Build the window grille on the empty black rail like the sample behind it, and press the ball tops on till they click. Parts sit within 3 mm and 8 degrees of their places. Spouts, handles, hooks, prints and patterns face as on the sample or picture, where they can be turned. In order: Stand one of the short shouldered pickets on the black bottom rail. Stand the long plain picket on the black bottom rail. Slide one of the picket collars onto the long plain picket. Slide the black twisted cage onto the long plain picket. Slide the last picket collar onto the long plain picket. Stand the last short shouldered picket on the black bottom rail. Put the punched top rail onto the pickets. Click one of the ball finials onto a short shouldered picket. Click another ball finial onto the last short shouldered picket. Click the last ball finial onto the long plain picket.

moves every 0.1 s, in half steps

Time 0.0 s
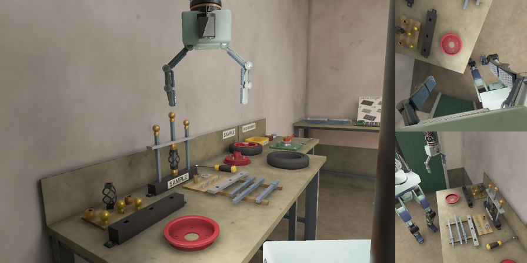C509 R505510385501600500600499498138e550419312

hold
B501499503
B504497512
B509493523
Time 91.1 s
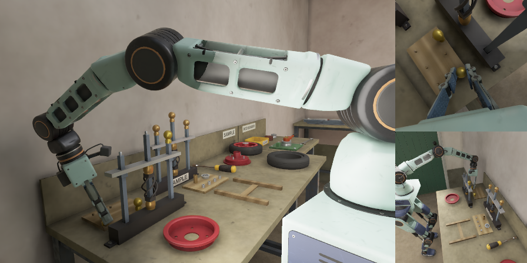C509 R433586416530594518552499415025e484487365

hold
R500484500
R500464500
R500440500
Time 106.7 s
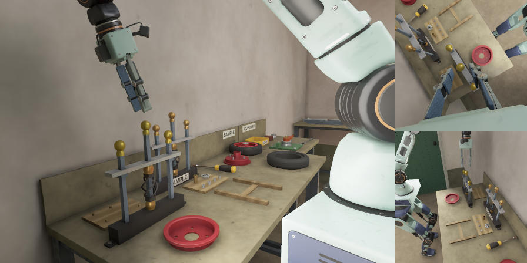C509 R462507420528594519560499420045e514437357

R514436464
R493490448
R475530443
R471536454
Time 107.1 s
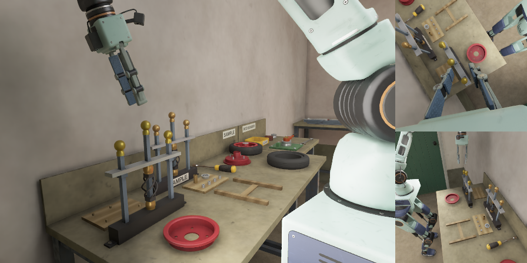C509 R459505409529594520560499420045e517435353

R482522473
R494510490
hold
hold
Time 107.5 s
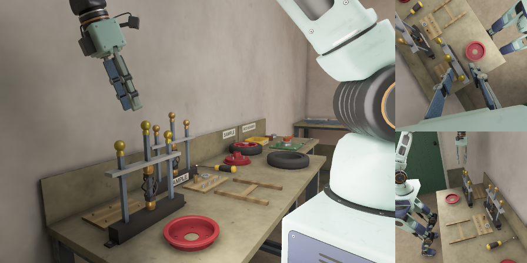C509 R458507407529594520560498420045e516435351

hold
hold
hold
hold
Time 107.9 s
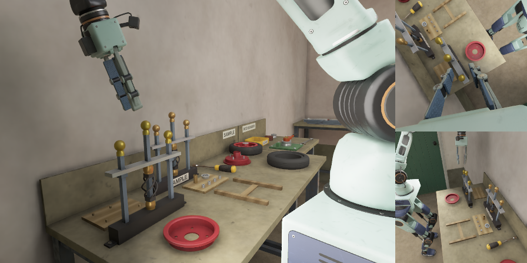C509 R458507407529594519560498420045e516435351

hold
hold
hold
hold
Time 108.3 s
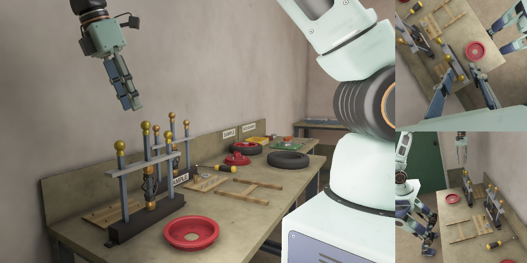C509 R458507407529594519560498420045e516435351

done
